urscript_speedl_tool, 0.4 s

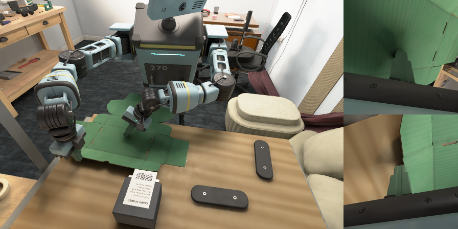R -324 560 387, -1 100 3, 19 -2 98, 0. L -181 592 541, -54 84 -7, -83 -52 19, 0. Base. Camera 627, 2 66 75, 100 -3 0

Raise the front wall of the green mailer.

speedl(in_tool([0.000, 0.124, -0.034, 0.04, -0.01, -0.01]), a=5) # right
rq_move(255) # right
speedl(in_tool([0.000, 0.000, 0.000, 0.00, 0.00, 0.00]), a=5) # left
rq_move(255) # left
set_base([0.000, 0.000, 0.000])
